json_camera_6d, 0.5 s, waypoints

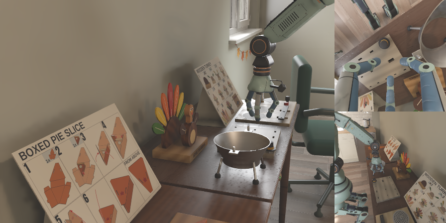R 338 12 1358, 2 96 28, -99 5 -10, 50, tips 0 -33 146, 29 17 147, -29 17 146. Base. Camera 560, -3 -96 -28
{"arm": {"position": [0.338, 0.012, 1.358], "rotation": [0.107, 0.275, -0.956, -0.994, 0.052, -0.096], "gripper": 0.050, "thumb": [0.000, -0.033, 0.146], "index": [0.029, 0.017, 0.147], "middle": [-0.029, 0.017, 0.146]}, "base": [0.000, 0.000, 0.000]}

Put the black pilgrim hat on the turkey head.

{"arm": {"position": [0.378, 0.076, 1.365], "rotation": [0.148, 0.275, -0.950, -0.989, 0.064, -0.135], "gripper": 0.050, "thumb": [0.000, -0.033, 0.146], "index": [0.029, 0.017, 0.146], "middle": [-0.029, 0.017, 0.146]}, "base": [0.000, 0.000, 0.000]}
